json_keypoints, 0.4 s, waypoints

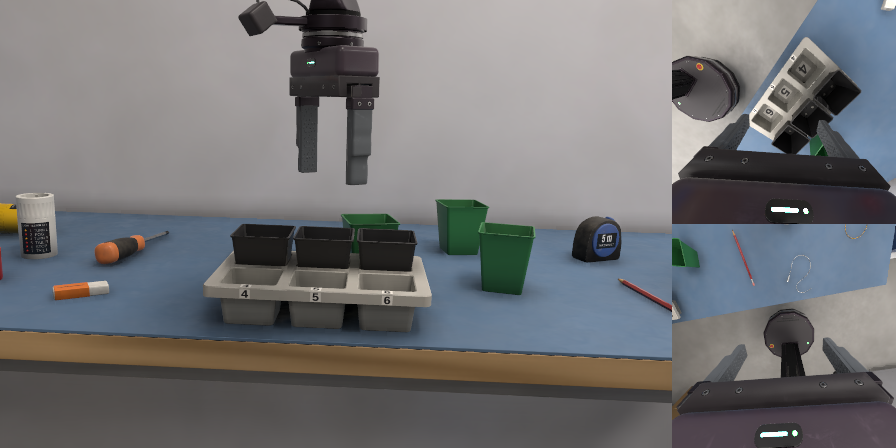R 375 22 342, 0 0 -100, 0 -100 0, 110. L 422 546 170, 0 -1 -100, 80 60 -1, 98. Camera -223 453 247, 97 13 -21, 14 -99 3
{"right": {"points": [375.5, 22.4, 462.2, 375.4, 87.1, 342.0, 375.4, -42.9, 342.3]}, "left": {"points": [422.5, 546.6, 290.4, 469.1, 581.0, 169.9, 374.8, 510.1, 171.0]}}

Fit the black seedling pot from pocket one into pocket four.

{"right": {"points": [375.6, 22.4, 462.1, 375.4, 87.2, 342.0, 375.4, -42.8, 342.2]}, "left": {"points": [475.6, 619.9, 257.9, 533.7, 631.1, 138.0, 417.9, 608.8, 137.9]}}
